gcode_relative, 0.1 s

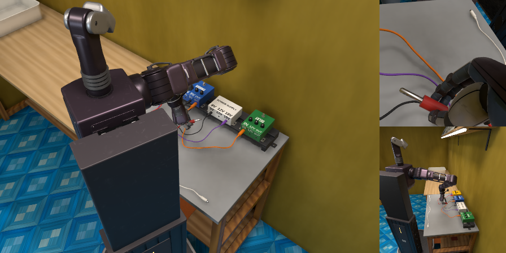R 235 -375 99, 13 -49 -86, -87 36 -34, 9, tips 12 27 104, 20 48 106, 6 50 104, -9 35 47, -18 35 42. Base. Camera -618 123 1136, 59 -34 -73, -50 -87 0

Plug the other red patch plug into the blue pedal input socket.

G91 G1 X27.4 Y-0.3 Z-2.1 A2.3 B2.7 C7.7 S0.0
